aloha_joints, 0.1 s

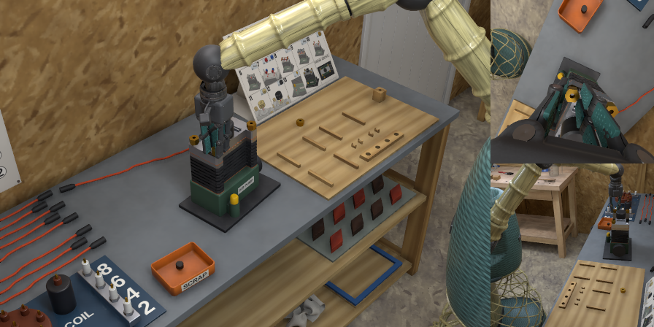R joints 142 -6 32 79 -16 -66 129, 783 117 240, 0 0 -100, 100 -5 0, 24. Torso joints 503. Camera 92 1217 1197, 38 -69 -62, -88 -48 -1
[2.472, -0.113, 0.563, 1.374, -0.283, -1.153, 2.257, 0.21, 0.503]

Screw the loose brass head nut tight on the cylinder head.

[2.479, -0.125, 0.551, 1.369, -0.268, -1.157, 2.343, 0.00, 0.503]
